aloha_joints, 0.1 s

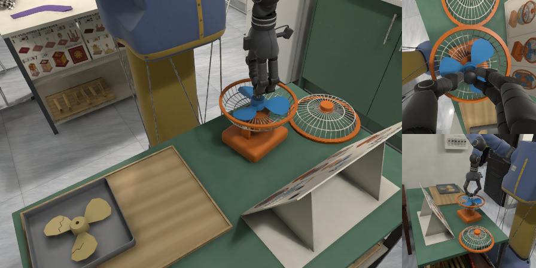R joints 121 19 -112 125 -64 17 -152, 569 18 223, 1 1 -100, 97 -24 0, 20, tips 0 -22 176, 15 21 178, -15 21 178. Torso joints 687. Camera 1140 -468 755, -64 32 -70, 50 87 -5
[2.117, 0.331, -1.949, 2.186, -1.118, 0.302, -2.646, 0.13, 0.000, -0.022, 0.176, 0.015, 0.021, 0.178, -0.015, 0.021, 0.178, 0.687]

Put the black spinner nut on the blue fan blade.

[2.104, 0.328, -1.956, 2.187, -1.115, 0.285, -2.644, 0.04, 0.000, -0.006, 0.170, 0.015, 0.009, 0.174, -0.015, 0.008, 0.173, 0.687]
